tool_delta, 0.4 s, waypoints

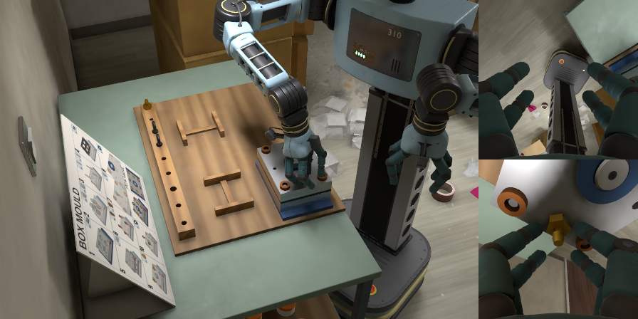R 135 925 924, 25 95 -17, 57 0 82, 31, tips 18 -24 131, 19 24 131, -19 23 131, -19 -23 131. L 330 791 783, 0 100 1, -94 0 34, 61, tips 19 39 131, 19 -39 131, -19 -38 131, -19 38 131. Base. Camera 1037, -2 68 73, 100 4 0

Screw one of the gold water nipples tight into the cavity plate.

R507514498463499384499t500500500m500500500r500499500 L500500500500500500501r500500500 B500500500
